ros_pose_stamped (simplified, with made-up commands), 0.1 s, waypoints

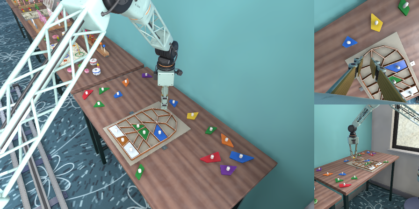R 850 331 80, -2 -1 -100, -61 -80 2, 29. Base. Camera 277 -363 863, 45 60 -66, 80 -60 0
pose: {position: {x: 0.8495, y: 0.3313, z: 0.0800}, orientation: {x: 0.947, y: -0.320, z: -0.010, w: 0.006}}
gripper: {position: 0.0294}
base: {forward: 0.0000, left: 0.0000, turn_left: 0.000}

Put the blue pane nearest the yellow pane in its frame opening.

pose: {position: {x: 0.9001, y: 0.3490, z: 0.0745}, orientation: {x: 0.950, y: -0.311, z: -0.002, w: 0.000}}
